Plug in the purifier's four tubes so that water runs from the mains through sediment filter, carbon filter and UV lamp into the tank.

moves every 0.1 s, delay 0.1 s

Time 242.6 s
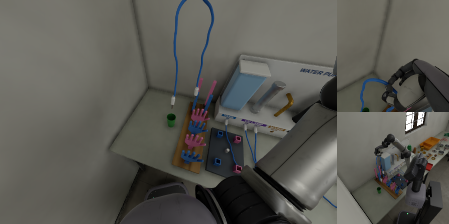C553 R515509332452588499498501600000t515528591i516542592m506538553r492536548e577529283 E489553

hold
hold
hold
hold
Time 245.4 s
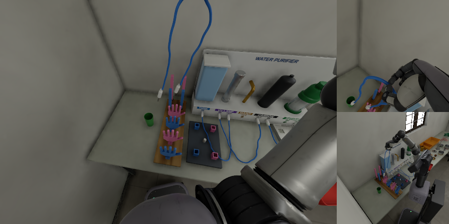C554 R515510332452588498498501600000t515528591i516542592m506538553r492536548e577529283 E489553

B479468427
B480470433
B483474441
B487479452
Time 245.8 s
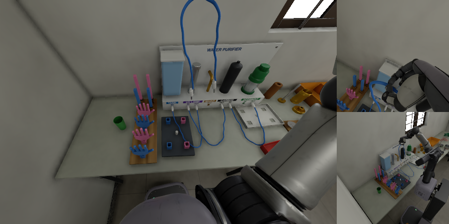C553 R515509332452588499498501600000t515528591i516542592m506538553r492536548e576529283 E489553

B491485465
B495491481
hold
hold
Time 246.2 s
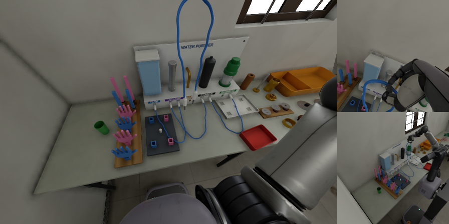C553 R515509332452588499498500600000t515528591i516542592m506538553r492536548e576529284 E489553

hold
hold
hold
hold
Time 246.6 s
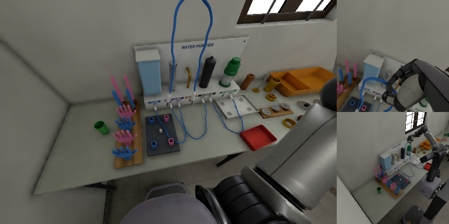C553 R515510332452588499498501600000t515528591i516542592m506538553r492536548e578529283 E489553

hold
hold
hold
hold
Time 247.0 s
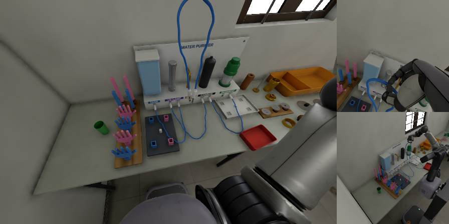C553 R515509332452588499498501600000t515528591i516542592m506538553r492536548e577529283 E489553

hold
hold
hold
hold
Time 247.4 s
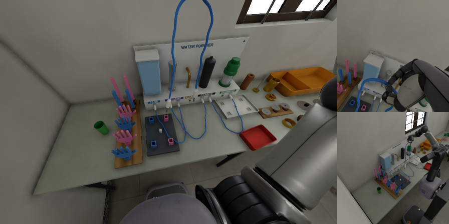C553 R515509332452588499498501600000t515528591i516542592m506538553r492536548e577529283 E489553

hold
hold
hold
hold
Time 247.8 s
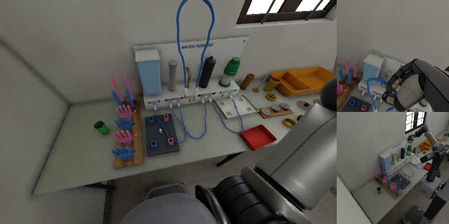C553 R515509332452588499498501600000t515528591i516542592m506538553r492536548e577529283 E489553

hold
hold
hold
hold
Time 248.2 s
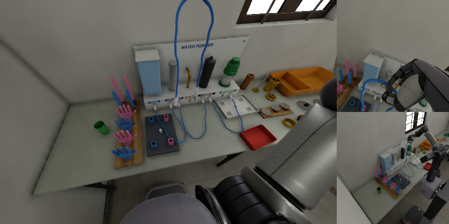C553 R515509332452588499498501600000t515528591i516542592m506538553r492536548e577529283 E489553

hold
hold
hold
hold
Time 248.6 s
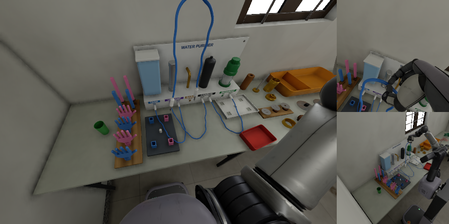C553 R515509332452588499498501600000t515528591i516542592m506538553r492536548e577529283 E489553

hold
hold
hold
hold
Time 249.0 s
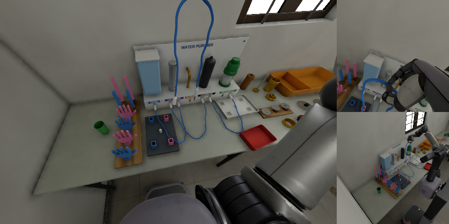C553 R515509332452588499498501600000t515528591i516542592m506538553r492536548e577529283 E489553

hold
hold
hold
hold
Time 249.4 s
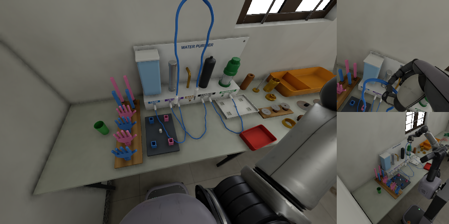C553 R515509332452588499498501600000t515528591i516542592m506538553r492536548e577529283 E489553

hold
hold
hold
hold
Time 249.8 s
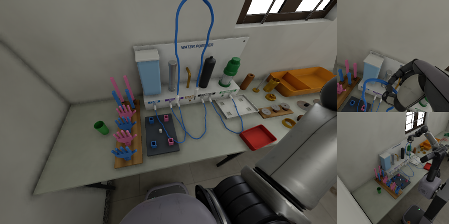C553 R515509332452588499498501600000t515528591i516542592m506538553r492536548e577529283 E489553

hold
hold
hold
hold
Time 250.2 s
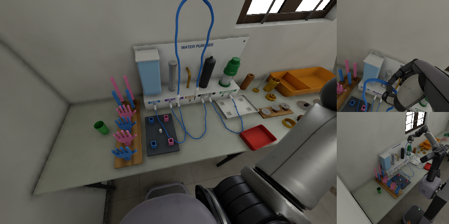C553 R515509332452588499498501600000t515528591i516542592m506538553r492536548e577529283 E489553

hold
hold
hold
hold
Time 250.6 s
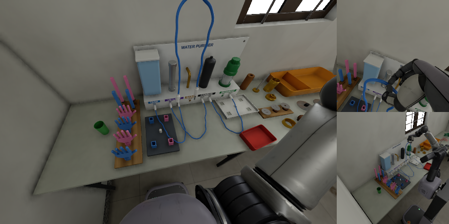C553 R515509332452588499498501600000t515528591i516542592m506538553r492536548e577529283 E489553

hold
R500504500
R501510502500499499500
R504519505
R506526508500498498500
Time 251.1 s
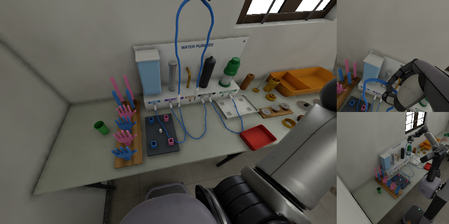C553 R515511333452588498498501600000t515528591i516542592m506538553r492536548e578530283 E489553

R509531512500498498500
R512534515500498498500
R515534519500498498500
R518535522501498498500
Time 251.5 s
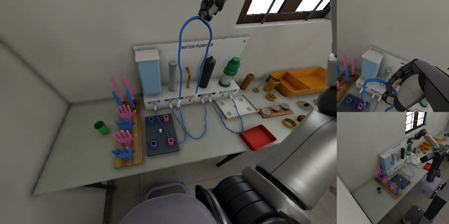C553 R518520336454589497496501600000t515528591i516542592m506538553r492536548e583536284 E489553

R521534525501498497500
R523534528501498497500
R525534531500498497500
R526535532500498498500
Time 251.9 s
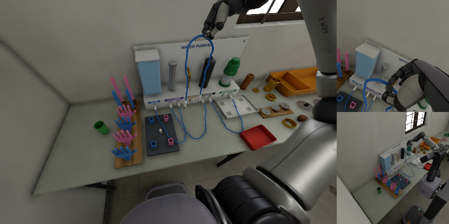C553 R525532344456590497493500600000t515528591i516542592m506538553r492536548e587543283 E489553

R525535530500498498500
R523534528501498498500
R520534524501498498500
R517534521501498497500
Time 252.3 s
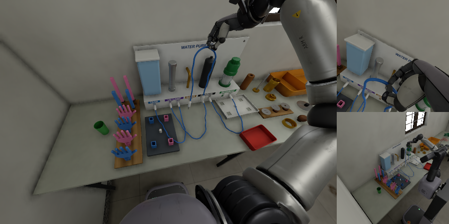C553 R534544355459591496491500600000t515528591i516542592m506538553r492536548e590549284 E489553

R514535516500498497500
R511535512500498497500
R509536506500498498500
R506537500501498498500
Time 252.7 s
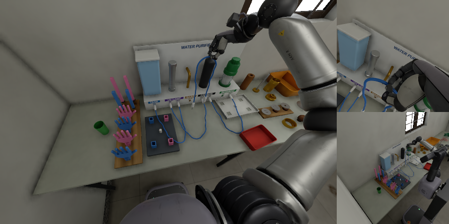C553 R540556361462592495488500599000t515528591i516542592m506538553r492536548e592553283 E489553

R505538493501498498500
R503540487
R503540482500499498500
R502541479500499498500
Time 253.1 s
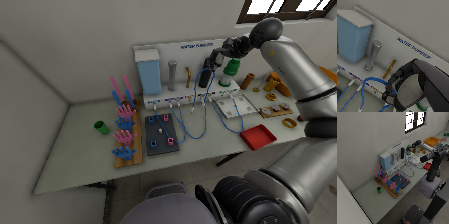C553 R542569360464593495486500599000t515528591i516542592m506538553r492536548e596559279 E489553

R503540476
R503540473500499499500
R505540471500499499500
R505539469
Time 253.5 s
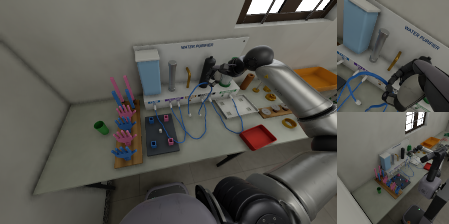C553 R543583353465594495485500599000t515528591i516542592m506538553r492536548e601565272 E489553

R505539467
R505537465
R505537464500499500500
R506537463
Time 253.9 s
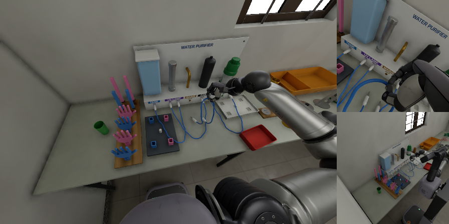C553 R545596342466594495485499599000t515528591i516542592m506538553r492536548e604572260 E489553

R506537463e503515457
R506536463e500511458
R506536463
R506536464499499499500
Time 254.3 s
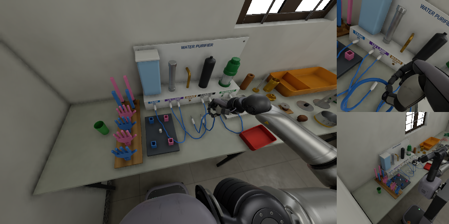C553 R548609330466594495484499599000t515528591i516542592m506538553r492536548e606578246 E489553

R506536466
R505535468
R504534472
R504533475500500499500
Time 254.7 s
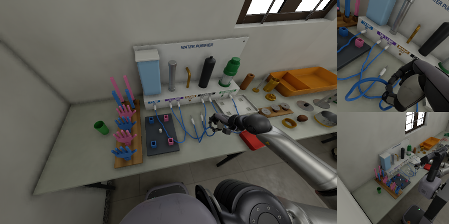C553 R550621319467594494483500599000t515528591i516542592m506538553r492536548e604580232 E489553

R503531478
R503529481500500499500
R502528483
R502527485500500498500
